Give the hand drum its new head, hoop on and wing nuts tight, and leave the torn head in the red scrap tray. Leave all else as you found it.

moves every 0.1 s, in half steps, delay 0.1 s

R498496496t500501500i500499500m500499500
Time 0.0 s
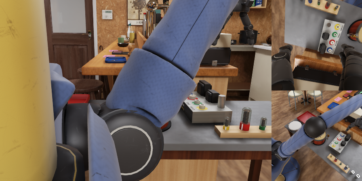C516 R601515498500600500402500479152t500408677i515590678m485590678e564438391

Rt500509500i500491500m500491500
R498498498t500512500i500488500m500488500
Rt500511499i500489499m500489499
Rt500508499i500490499m500490499
Rt500507500i500489500m500489500
Rt500506500i500488500m500488500
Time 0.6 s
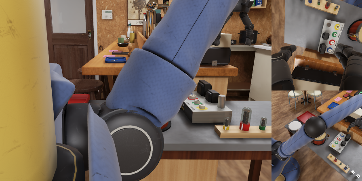C516 R601515498500600499402500479126t500424677i515572678m485572678e564438391

Rt500506500i500488500m500488500
Rt500507500i500488500m500488500
Rt500508500i500488500m500488500
Rt500508500i500488500m500488500
Rt500509500i500488500m500488500
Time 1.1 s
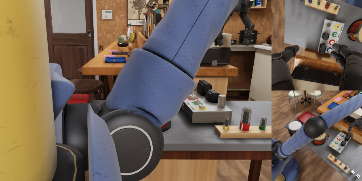C516 R601515498500600500402500479096t500435677i515554678m485554678e564438391

Rt500509500i500488500m500488500
Rt500510500i500488500m500488500
Rt500510500i500488500m500488500
Rt500510500i500488500m500488500
Rt500511500i500488500m500488500
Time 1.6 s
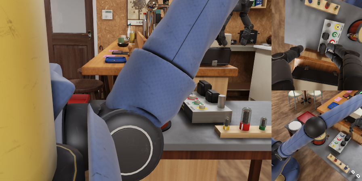C516 R601515498500600500402500479068t500448677i515538678m485538678e564438391

Rt500512500i500494500m500494500
Rt500512500i500495500m500495500
Rt500512500i500496500m500496500
Rt500512500i500497500m500497500
Rt500507498i500493498m500493498
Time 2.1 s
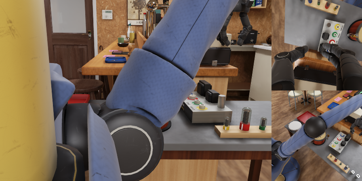C516 R601515498500600500402500479037t500467677i515527678m485527678e564438391

Rt500503500i500499500m500499500
Rt500506498i500496499m500496499
Rt500512497i500493498m500493498
Rt500501500i500499500m500499500
Rt500496502i500504501m500504501
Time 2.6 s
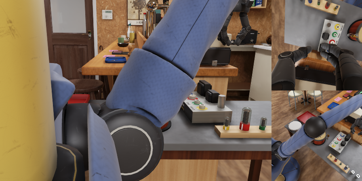C516 R601515498500600500402500479020t500478674i515521676m485521676e564438391

hold
Rt500497501
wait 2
R498496496
R497494494
hold
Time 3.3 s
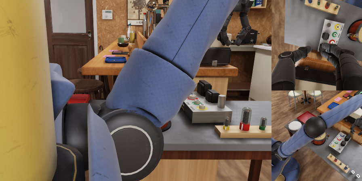C516 R601515497500600499402500479032t500472677i515526678m485526678e564438391

hold
hold
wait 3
Re512498503
hold
Re518496502
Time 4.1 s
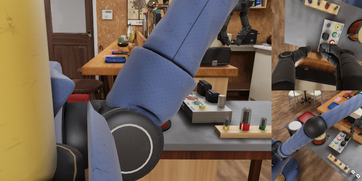C516 R601515497500600500402500479032t500472677i515526678m485526678e565437391

Re520496502
Re522492500
R498500496e522494500
Re522492500
Re524492502
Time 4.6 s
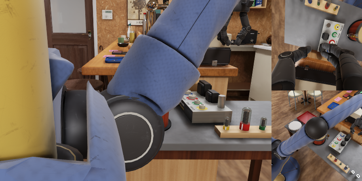C516 R601515497500600499402500479032t500472677i515526678m485526678e569434389

Re526490502
Re528488502
Re528486502
Re528486502
Re528486502
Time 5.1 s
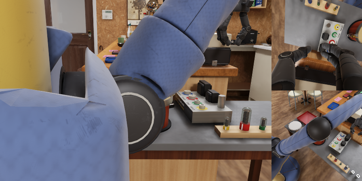C516 R601515497500600499402500479032t500472677i515526678m485526678e576429387

Re530486501
Re530486503
Re528484504
Re526484504
Re526486504
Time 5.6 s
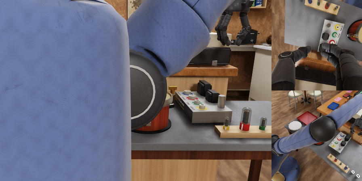C516 R601515497500600499402500479032t500472677i515526678m485526678e583423386

R498496498e527486506
Re527486506
Re525486506
Re523486506
Re523486506
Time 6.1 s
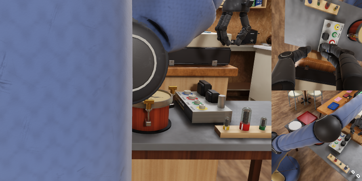C516 R601515497500600499402500479032t500472677i515526678m485526678e589418386

Re523486508
Re523486508
Re521486508
Re519486508
Re519486508
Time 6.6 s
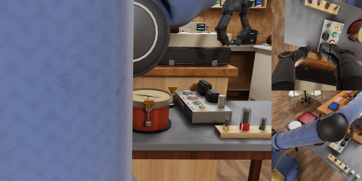C516 R601515497500600499402500479032t500472677i515526678m485526678e594412387

Re519486508
Re519486508
Re519486510
Re519486510
Re519486510
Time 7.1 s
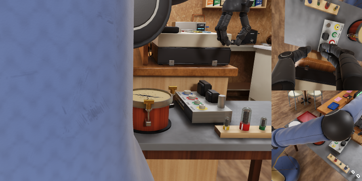C516 R601515497500600499402500479032t500472677i515526678m485526678e598406388

Re519486510
R498494498e517486511
Re515488511
Re513490509
Re511492509
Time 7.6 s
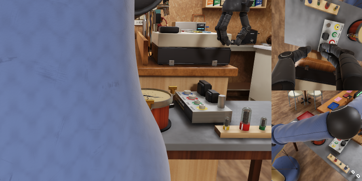C516 R601515497500600499402500479032t500472677i515526678m485526678e602401389

Re511494509
Re509494507
Re507496507
Re507498507
hold
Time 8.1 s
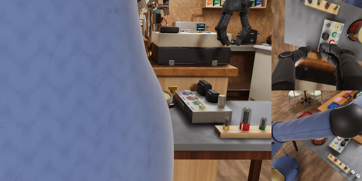C516 R601515497500600499402500479032t500472677i515526678m485526678e603398390

Re507500507
R498494496
hold
hold
hold
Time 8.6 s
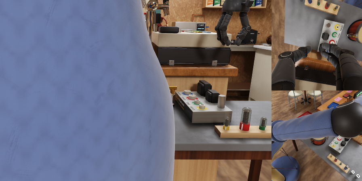C516 R601515497500600499402500479032t500472677i515526678m485526678e604397390

hold
hold
B499504502
B498512506
B496521511
B494530515
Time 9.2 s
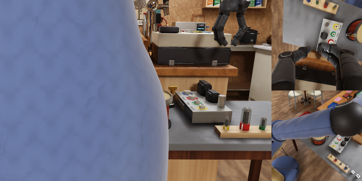C516 R590515499500600499403499476032t500472677i515526678m485526678e598397391

B492539520
B490547524
B489554527
B488559530
B487562532
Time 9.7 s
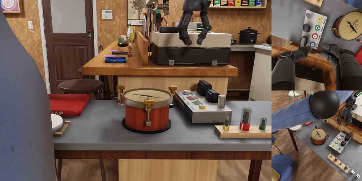C516 R550515500500600499405500468032t500472677i515526678m485526678e566397394

B486565533
B486566534
B486566534
B486565533
B487561531
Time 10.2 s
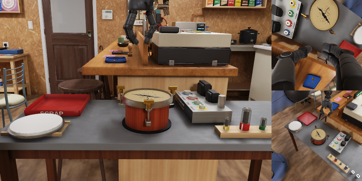C516 R494515497500600499410500456032t500472677i515526678m485526678e523397394

B488556529
B489549526
B491543522
B493535517
B495525513
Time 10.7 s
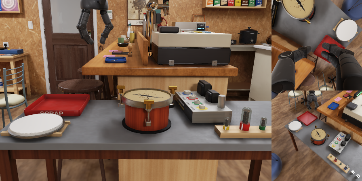C516 R454515489500600499415500448032t500472677i515526678m485526678e492398390

B497516509
hold
hold
hold
hold
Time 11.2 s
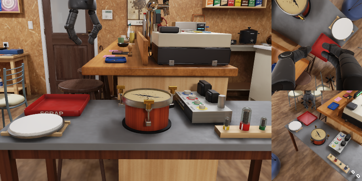C516 R448516489500600499415500447032t500472677i515526678m485526678e487398389

hold
hold
hold
hold
R515508493
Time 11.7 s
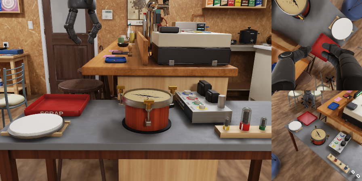C516 R448515488500600499415500447032t500472677i515526678m485526678e487397389

R531520485502500500500
R552536479
R568546474
R578556471
R580556471
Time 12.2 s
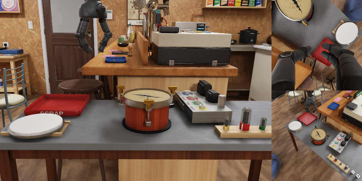C516 R463526483500600500415500447032t500472677i515526678m485526678e497405383

R580556471
R580556471
R572556472
R560554477
R537546485
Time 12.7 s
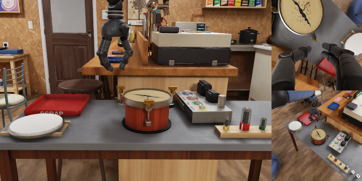C516 R484544476500600500415500447032t500472677i515526678m485526678e505412377

R513536493
R500524498
R500516498
R500508496
R500502496
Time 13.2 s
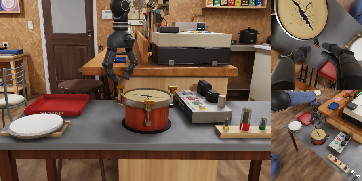C516 R485551476500600500415500447032t500472677i515526678m485526678e507415378

hold
hold
hold
hold
R498496498
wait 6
R492506475e502500496
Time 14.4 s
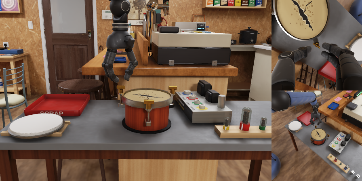C516 R485551476500600500415500447032t500472677i515526678m485526678e506415378

R484516451e507496485
R484512449
R487506461
R492514483
R501522506
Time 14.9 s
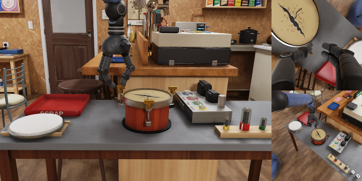C516 R481555467500600501415501447032t500472677i515526678m485526678e508413374

R512516525
R517502539
R502494542
R477494540
R458496522
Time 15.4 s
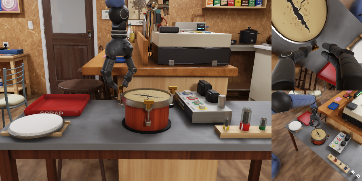C516 R481557477500600500415500447032t500471677i515526678m485526678e507420381

R448496498
R453496472
R470496452t500502500
R498496448
R522496454t500503499
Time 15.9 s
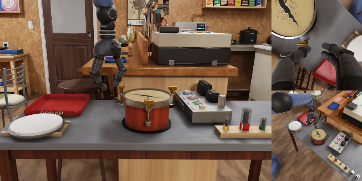C516 R474557470501600500415501447033t500471677i515526678m485526678e508418378

R542496474
R552496500t500501500
R544498526t500498501
R528498542
R502496546t500495501
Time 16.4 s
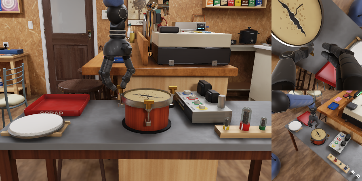C516 R484557473500600500415500447028t500475676i515526678m485526678e508417377

R475496540t500495501
R454496520t500496501
R446496497t500498501
R455494470
R472496452t500502500
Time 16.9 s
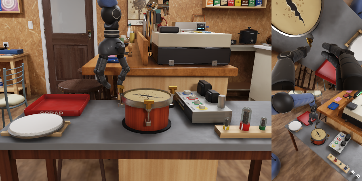C516 R474557475501600500415501447036t500467678i515526678m485526678e507420381

R500496448t500504499
R524496454t500504499
R544496476t500503499
R552498500
R544498526
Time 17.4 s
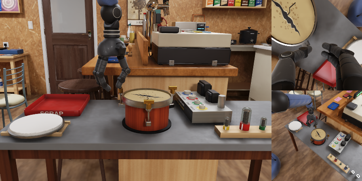C516 R482557468500600500416500446028t500475676i515526678m485526678e508415375

R526498544
R498496546t500496501
R473496538
R453496518t500497501
R445494493t500499501
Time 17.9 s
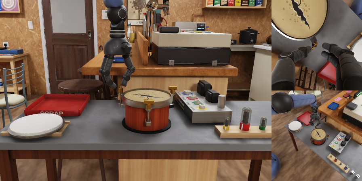C516 R479557478500600500415500447034t500470677i515526678m485526678e507421382

R455494468
R474496450
R502498448t500504499
R526496456t500504499
R544496480t500503499
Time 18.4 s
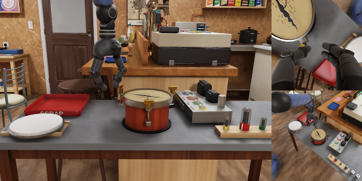C516 R475556468500600501416501446031t500473677i515526678m485526678e508416376

R552498504
R543498528t500498500
R524498542t500496501e491520533
R496496547t500495501
R471496539t500495501
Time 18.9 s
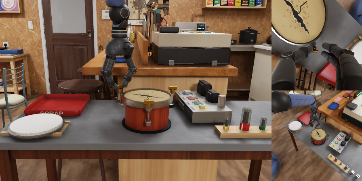C516 R483556475500600500415500447030t500474676i515526678m485526678e507418379

R453496516t500496501
R447494491
R457494466t500501500
R476496450
R504496448t500505499
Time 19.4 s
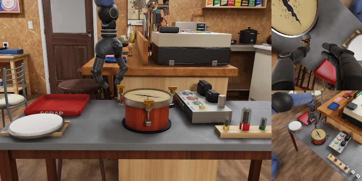C516 R473556472501600500415501447036t500468677i515526678m485526678e507418380

R528496457t500505499
R546498480
R553498506t500501500
R541498529
R522498544t500497501
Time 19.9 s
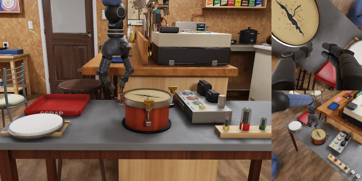C516 R483556470500600500415500447027t500476676i515526678m485526678e508416376

R494496545t500495501
R471496531
R471496515t500499500
R484494503
hold
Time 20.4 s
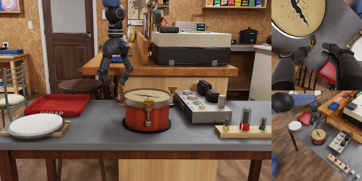C516 R480556478500600500415500447032t500472677i515526678m485526678e507420382

hold
hold
R508500495500502500500t500505500i500496500m500496500
R517502492500506500500
R523502490500508500500t500505500i500496500m500496500
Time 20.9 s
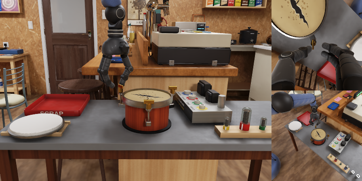C516 R481557477500600500414500449026t500475676i515524678m485524678e507420381

R523502490500506500500t500505500i500496500m500496500
R513498493500504500500t500505500i500496500m500496500
Rt500505500i500496500m500496500
Rt500505500i500496500m500496500
Rt500505500i500496500m500496500
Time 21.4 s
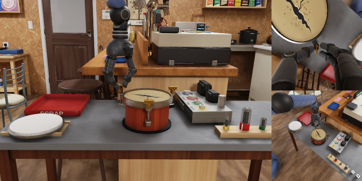C516 R484557476500600500413500451013t500482676i515518678m485518678e508420380

Rt500505500i500496500m500496500
Rt500505500i500496500m500496500
Rt500500501i500496500m500496500
Rt500499500i500496500m500496500
Ri500496500m500496500
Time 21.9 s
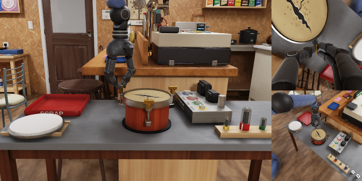C516 R485557476500600500413500451005t500486677i515513678m485513678e508420380

Ri500496500m500495500
Ri500495500m500495500
Rt500503499i500499500m500500499
R500496498502498500500t500506498i500499499m500499499
R500496498502492500500t500509497i500497498m500497498
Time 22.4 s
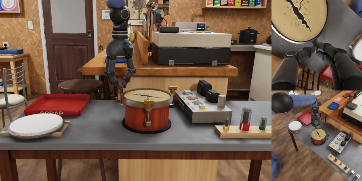C516 R484557476500600500413500451002t500485677i515510678m485511678e508420380

R500492498500490500500t500509497i500495498m500495498
Ri500494498m500494498
hold
R500494496m500493497
R500490496
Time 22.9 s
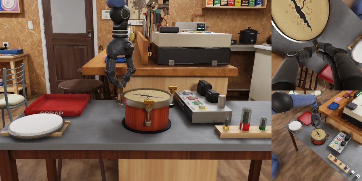C516 R485557476500600500415500447001t500487677i515510678m485511678e507419380

R498484498
R498484498
hold
hold
hold
hold
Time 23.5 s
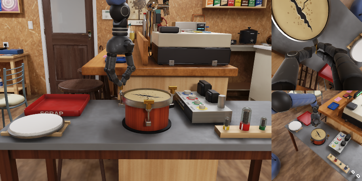C516 R485555476500600500415500447001t500487677i515510678m485510678e507418380

R498480496
R493466493
R476464478
R457472462
R437482449
